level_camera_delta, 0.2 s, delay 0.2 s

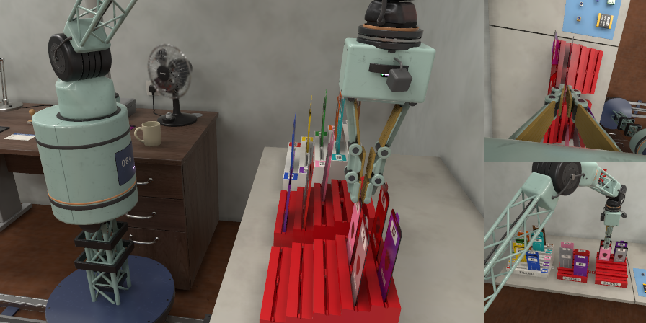R 203 317 606, -4 100 1, -99 -4 16, 6. Base. Camera 535, 0 40 91, 100 0 0

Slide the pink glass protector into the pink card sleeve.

R501490500500500500494 B500500500
